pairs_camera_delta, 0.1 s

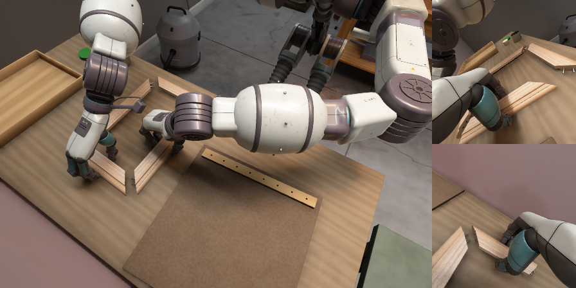R -313 59 696, -6 58 81, -58 65 -50, 41, tips 21 24 153, 30 85 155, 6 85 155. L -145 -1 745, -7 55 83, 85 47 -24, 41, tips 22 -25 153, 30 -87 155, 6 -87 154. Base. Camera 640, 3 -56 -83

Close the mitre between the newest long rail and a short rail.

R: position x=+3 y=+2 z=+0 rotation rx=+0.0 ry=-0.5 rz=-0.8 grip=-15 thumb thumb_x=+1 thumb_y=+15 thumb_z=-2 index index_x=+0 index_y=-9 index_z=-2 middle middle_x=+0 middle_y=-4 middle_z=-1 | L: position x=-1 y=+2 z=+0 rotation rx=+0.0 ry=+0.6 rz=+0.9 grip=-15 thumb thumb_x=+0 thumb_y=-13 thumb_z=-2 index index_x=+0 index_y=+8 index_z=-2 middle middle_x=+0 middle_y=+4 middle_z=-1
